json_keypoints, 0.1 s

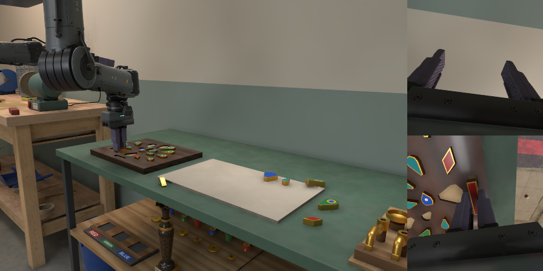R 262 -75 58, 0 -1 -100, -100 1 0, 13. L 414 246 340, 98 -3 -17, 4 100 4, 94. Base. Camera -305 -985 323, 72 66 -21, 68 -74 1
{"right": {"points": [261.5, -74.0, 177.7, 278.5, -74.8, 57.8, 245.2, -74.7, 57.7]}, "left": {"points": [295.3, 249.7, 360.2, 415.5, 303.3, 342.0, 411.5, 189.5, 337.2]}, "base": [0.0, 0.0, 0.000]}

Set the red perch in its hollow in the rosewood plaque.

{"right": {"points": [261.7, -73.8, 177.7, 271.6, -74.4, 57.7, 251.6, -74.3, 57.7]}, "left": {"points": [295.4, 249.3, 360.2, 415.6, 302.8, 341.9, 411.5, 189.0, 337.1]}, "base": [0.1, 0.0, 0.000]}
